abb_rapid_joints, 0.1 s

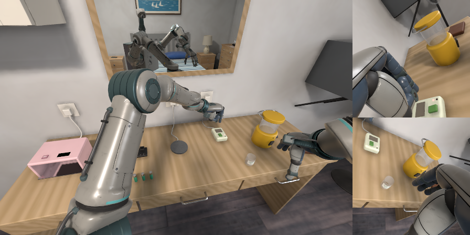R joints 142 27 55 102 91 58 -148, 544 0 255, 0 0 -100, 93 36 0, 93, tips 15 -10 122, 21 103 119, 4 105 123, -13 105 119, -28 101 98. L joints 140 21 -6 81 73 -34 -83, 696 291 170, 26 -21 -94, -89 31 -32, 0, tips 22 -45 80, 18 -50 119, 6 -37 86, -9 -31 78, -20 -32 71. Torso joints 700. Camera 115 59 612, 60 55 -58, 68 -74 0
T_ROB_R: MoveAbsJ [142.5,26.8,55.2,102.3,91.5,58.1,-148.0], vmax, fine, tool0;
T_ROB_R: g_MoveTo 93.1;
T_ROB_R: Set_thumb [14.8,-9.7,122.0];
T_ROB_R: Set_index [21.3,103.4,119.1];
T_ROB_R: Set_middle [3.9,105.1,122.9];
T_ROB_R: Set_ring [-12.6,105.4,119.5];
T_ROB_R: Set_little [-28.4,101.5,98.4];
T_ROB_L: MoveAbsJ [139.6,21.3,-5.9,80.8,73.1,-34.4,-83.1], vmax, fine, tool0;
T_ROB_L: g_MoveTo 0.0;
T_ROB_L: Set_thumb [21.5,-44.8,80.1];
T_ROB_L: Set_index [17.7,-49.9,119.3];
T_ROB_L: Set_middle [6.4,-36.8,86.5];
T_ROB_L: Set_ring [-9.1,-31.1,78.3];
T_ROB_L: Set_little [-19.9,-32.5,71.3];
Set_torso [699.5];

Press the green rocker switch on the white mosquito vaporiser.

Stop;
